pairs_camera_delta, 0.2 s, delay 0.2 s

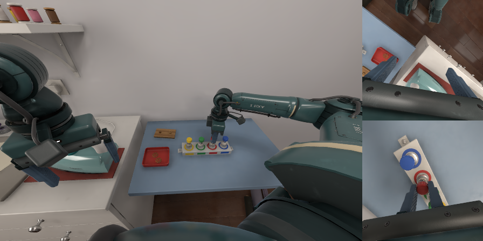R 155 83 572, 0 79 61, -20 59 -78, 24. L -215 107 275, 0 80 61, -88 29 -38, 110. Base. Camera 499, 0 -80 -61

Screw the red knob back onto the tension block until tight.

R: position x=+0 y=+0 z=+0 grip=+15 | base forward=+0 left=+0 turn_left=+0.0
